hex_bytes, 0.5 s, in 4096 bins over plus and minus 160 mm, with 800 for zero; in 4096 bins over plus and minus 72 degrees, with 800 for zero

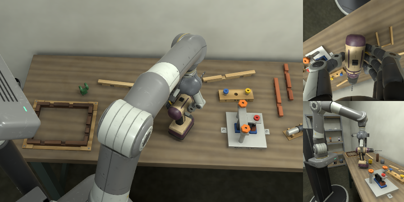R 100 1088 749, -1 100 -1, -84 0 54, 45, tips 0 -33 174, 30 36 178, 0 36 178, -30 36 178. Base. Camera 1282, -1 82 57, 100 1 0

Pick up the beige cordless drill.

7FD7E08C97FB7EB801CCF800800800800800800800800800800800800800800800
